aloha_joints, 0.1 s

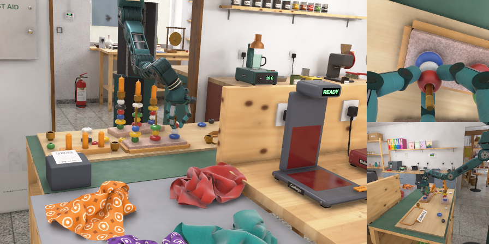R joints -26 48 55 39 -93 105, 548 303 99, 0 0 -100, 28 -96 0, 24, tips 0 -19 152, 18 10 152, -18 11 152. Torso joints 735. Base. Camera 2102 446 525, -96 -7 -26, -9 99 6
[-0.450, 0.838, 0.952, 0.687, -1.631, 1.836, 0.16, 0.000, -0.019, 0.152, 0.018, 0.010, 0.152, -0.018, 0.011, 0.152, 0.735, 0.000, 0.000, 0.000]

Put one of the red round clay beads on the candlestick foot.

[-0.450, 0.837, 0.948, 0.687, -1.627, 1.832, 0.17, 0.000, -0.020, 0.152, 0.019, 0.010, 0.152, -0.019, 0.011, 0.152, 0.735, 0.000, 0.000, 0.000]
